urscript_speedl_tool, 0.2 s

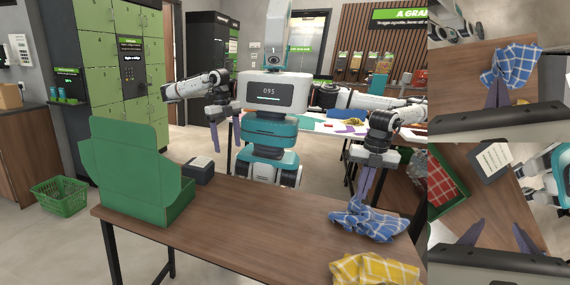R 62 338 828, 16 98 -7, 89 -11 45, 80. L 509 437 664, -1 100 0, 92 0 -40, 2. Base. Camera 558, 1 36 93, 100 -2 0

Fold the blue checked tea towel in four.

speedl(in_tool([0.011, -0.011, 0.013, -0.08, -0.19, -0.19]), a=5) # right
rq_move(96) # right
speedl(in_tool([-0.011, -0.030, -0.150, 0.00, -0.19, 0.00]), a=5) # left
rq_move(248) # left
set_base([0.000, 0.000, 0.00])
